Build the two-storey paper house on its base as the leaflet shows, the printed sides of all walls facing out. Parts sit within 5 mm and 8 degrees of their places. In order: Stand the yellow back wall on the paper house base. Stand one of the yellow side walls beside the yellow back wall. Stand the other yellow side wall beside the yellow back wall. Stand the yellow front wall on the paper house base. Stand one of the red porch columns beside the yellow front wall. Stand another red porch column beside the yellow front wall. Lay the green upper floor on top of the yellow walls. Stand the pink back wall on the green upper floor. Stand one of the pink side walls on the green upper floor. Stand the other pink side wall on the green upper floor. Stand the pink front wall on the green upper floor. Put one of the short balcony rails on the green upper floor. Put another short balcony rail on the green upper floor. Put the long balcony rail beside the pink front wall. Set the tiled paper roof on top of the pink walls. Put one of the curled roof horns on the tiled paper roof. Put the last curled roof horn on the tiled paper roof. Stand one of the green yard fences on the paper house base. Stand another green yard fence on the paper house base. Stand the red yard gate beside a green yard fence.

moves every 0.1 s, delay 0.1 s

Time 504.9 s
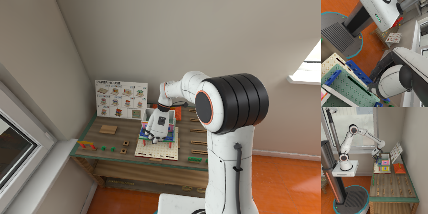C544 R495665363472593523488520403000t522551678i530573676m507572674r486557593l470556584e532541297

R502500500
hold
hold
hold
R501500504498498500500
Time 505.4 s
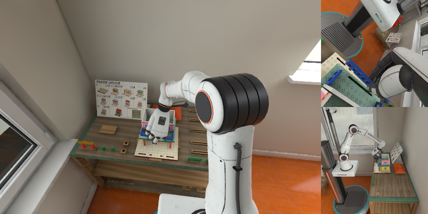C544 R495666363472593523488520403000t522551678i530573676m507572674r486557593l470556584e532541297

R501502508497497499500
R501503509497497499500
R500503507497497499500
R501501504
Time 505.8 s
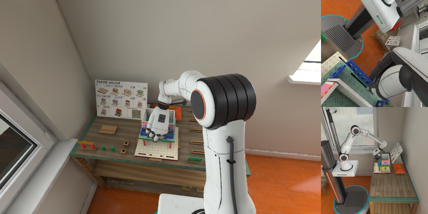C544 R495667366472595517492516402000t522551678i530573676m507572674r486557593l470556584e531544302

hold
hold
hold
hold
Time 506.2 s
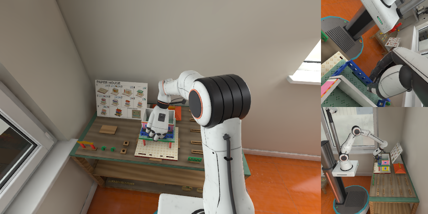C544 R495667367473595516493515401000t522551678i530573676m507572674r486557593l470556584e530545304

hold
R500499498
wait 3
R501500499
R501502499
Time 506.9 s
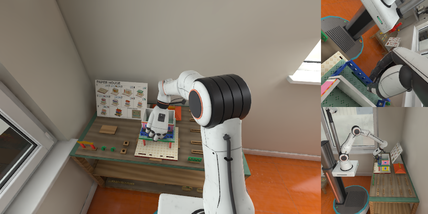C544 R495667367473595516493515401000t522551678i530573676m507572674r486557593l470556584e530545304

R501503499501500500500
R501503499
R501502499
R501503499
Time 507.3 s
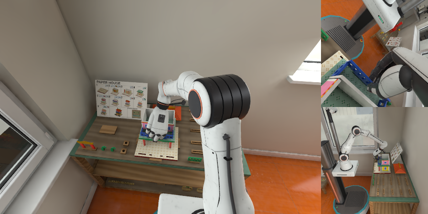C544 R495669367473595517493516401000t522551678i530573676m507572674r486557593l470556584e530545304

R501503499
R501503499
R501503499
R501504499
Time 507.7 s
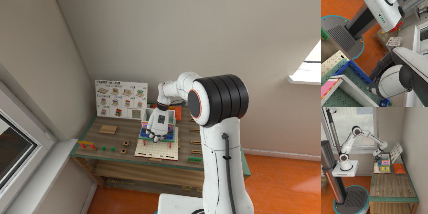C544 R495670367473595517493516401000t522551678i530573676m507572674r486557593l470556584e530546305

hold
hold
R501499499
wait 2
Rt500502499i500496498m500500499
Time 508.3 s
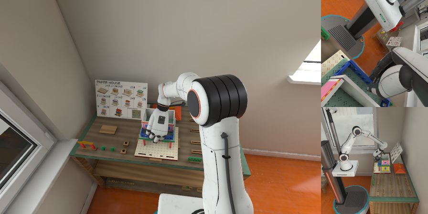C544 R495671367473595517493516401000t522551678i530573676m507572674r486557593l470556584e530546305

R501498499t501500500i500499500m500499500
Rt500499500i500501500m500501500
Ri500502500m500502500
Rt500499500i500503500m500503500
